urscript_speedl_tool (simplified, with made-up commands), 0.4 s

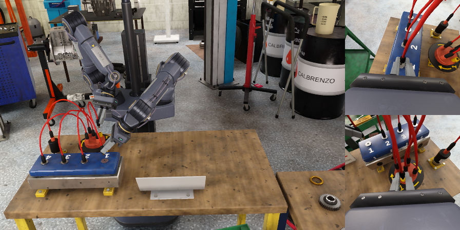R -380 698 1212, -28 70 -65, -92 0 40, 13. L -306 691 978, -70 71 -8, -12 0 99, 13. Base. Camera 865, -2 49 87, 100 5 0

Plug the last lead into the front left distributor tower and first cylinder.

right: speedl(in_tool([-0.016, -0.003, 0.018, 0.01, 0.00, 0.02]), a=5)
right: rq_move(255)
left: speedl(in_tool([-0.019, -0.004, 0.016, 0.00, 0.00, 0.00]), a=5)
left: rq_move(255)
set_base([0.000, 0.000, 0.000])
